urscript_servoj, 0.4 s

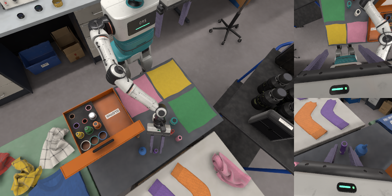R joints 90 15 -119 45 -121 58 90, 764 -325 902, 57 -48 -67, -64 -77 0, 45. L joints 151 -5 -113 45 -27 115 -128, 373 -9 1338, 0 0 -100, 0 -100 0, 128. Torso joints 363. Base. Camera 758 -439 1849, -29 26 -92, 58 81 5
servoj([1.5635, 0.2701, -2.0853, 0.7804, -2.1055, 1.0171, 1.5668]) # right
rq_move(166) # right
servoj([2.6418, -0.0923, -1.9758, 0.7910, -0.4692, 2.0099, -2.2274]) # left
rq_move(0) # left
set_torso([0.363])
set_base([0.000, 0.000, 0.0000])

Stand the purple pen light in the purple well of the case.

servoj([1.5649, 0.2732, -2.0862, 0.7857, -2.1073, 1.0169, 1.5692]) # right
rq_move(174) # right
set_base([0.000, 0.000, -0.0001])
